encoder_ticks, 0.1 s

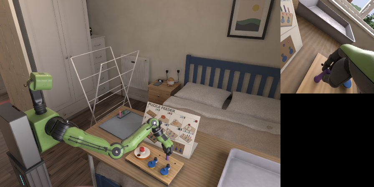R joints 44 49 67 -102 59, 494 -639 85, -2 -3 -100, -3 -100 3, 4, tips 15 38 123, 24 59 125, 5 54 124, -10 43 56. Torso joints 576. Base. Camera -374 -1116 995, 70 56 -44, 62 -79 -2
2547,2608,2815,888,2722,4,15,38,123,24,59,125,5,54,124,-10,43,56,576,0,0,2048

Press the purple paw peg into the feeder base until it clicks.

2550,2605,2803,892,2719,0,16,44,121,23,55,124,5,51,123,-10,43,56,576,0,0,2048
